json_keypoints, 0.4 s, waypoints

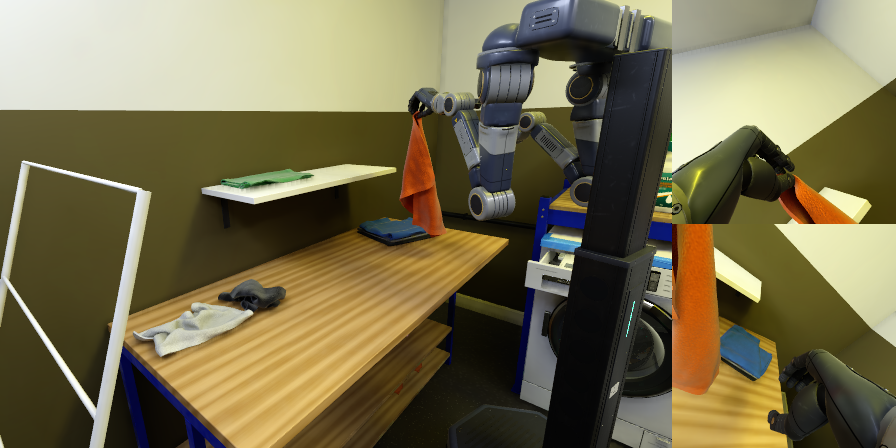R 417 -217 1164, 24 -1 -97, 97 -7 24, 42, tips 15 18 124, 21 75 125, 4 75 125, -12 76 121, -28 78 110. L 501 57 1379, 82 -21 -53, -52 13 -85, 0, tips 14 -36 125, 21 -52 126, 4 -50 126, -13 -47 122, -28 -49 109. Base. Camera -447 1007 1354, 82 -51 -28, -53 -85 -3
{"right": {"points": [388.2, -214.9, 1280.0, 387.5, -214.6, 1156.1, 447.4, -218.7, 1171.1], "thumb": [15.3, 18.4, 124.0], "index": [21.1, 75.2, 125.5], "middle": [3.6, 75.4, 125.4], "ring": [-12.4, 75.7, 121.4], "little": [-27.9, 77.9, 109.5]}, "left": {"points": [402.1, 82.4, 1442.8, 495.5, 58.8, 1370.5, 505.8, 56.2, 1387.5], "thumb": [14.2, -36.0, 124.9], "index": [21.4, -52.1, 126.2], "middle": [3.9, -50.1, 125.6], "ring": [-12.9, -46.9, 121.6], "little": [-28.0, -49.1, 108.7]}, "base": [0.0, 0.0, 0.000]}

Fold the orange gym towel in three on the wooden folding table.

{"right": {"points": [387.2, -214.4, 1280.5, 386.4, -214.1, 1156.5, 446.4, -218.4, 1171.7], "thumb": [15.4, 18.4, 124.5], "index": [20.7, 75.7, 125.5], "middle": [3.7, 75.4, 125.4], "ring": [-12.5, 75.8, 121.3], "little": [-27.8, 77.5, 109.5]}, "left": {"points": [400.7, 83.0, 1443.5, 494.1, 59.3, 1371.4, 504.4, 56.7, 1388.3], "thumb": [18.8, -67.6, 110.6], "index": [19.0, -31.3, 116.7], "middle": [4.7, -41.3, 120.7], "little": [-27.9, -49.1, 108.7]}, "base": [-40.4, 59.9, 0.206]}
